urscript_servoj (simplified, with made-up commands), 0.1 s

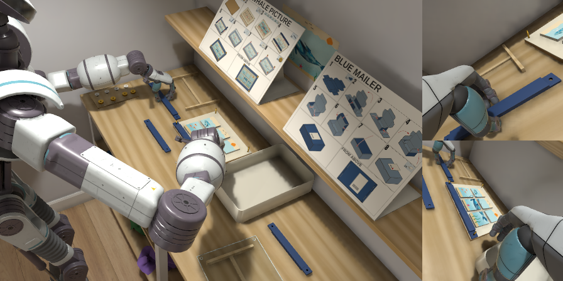R joints 82 60 -94 113 54 -41 30, 620 -194 134, -1 0 -100, 81 58 -1, 77, tips 22 9 153, 34 107 155, 9 106 155. L joints 24 35 -12 94 28 -62 13, 697 385 21, 1 0 -100, -100 0 -1, 26, tips 21 -34 153, 34 -80 155, 9 -81 154. Torso joints 548. Base. Camera -12 -1177 1342, 39 62 -68, 87 -50 5
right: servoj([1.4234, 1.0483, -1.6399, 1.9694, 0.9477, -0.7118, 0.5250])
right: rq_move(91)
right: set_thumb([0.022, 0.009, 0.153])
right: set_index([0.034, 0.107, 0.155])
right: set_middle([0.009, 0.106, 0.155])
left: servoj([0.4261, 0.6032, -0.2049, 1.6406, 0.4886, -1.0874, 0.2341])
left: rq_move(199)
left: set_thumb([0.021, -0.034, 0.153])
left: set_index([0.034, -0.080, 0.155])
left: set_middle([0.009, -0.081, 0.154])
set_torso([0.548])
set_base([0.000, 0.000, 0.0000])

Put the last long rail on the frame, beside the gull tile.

right: servoj([1.4241, 1.0476, -1.6396, 1.9687, 0.9485, -0.7122, 0.5244])
right: set_index([0.033, 0.107, 0.155])
left: servoj([0.4259, 0.6022, -0.2049, 1.6388, 0.4868, -1.0831, 0.2339])
left: rq_move(238)
left: set_thumb([0.021, -0.038, 0.153])
left: set_index([0.033, -0.075, 0.155])
left: set_middle([0.009, -0.077, 0.154])
